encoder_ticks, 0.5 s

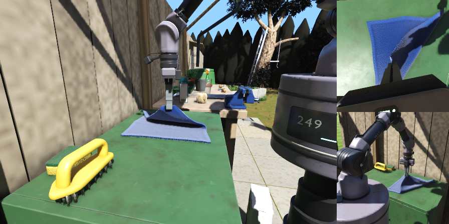R joints 48 51 87 -13 50 -27, 383 -393 99, 0 0 -100, -55 -84 0, 4. Torso joints 278. Camera 727 156 251, -51 -82 -26, -85 53 -1
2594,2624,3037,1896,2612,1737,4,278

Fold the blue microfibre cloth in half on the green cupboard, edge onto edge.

2502,2572,3147,1922,2541,1603,0,278
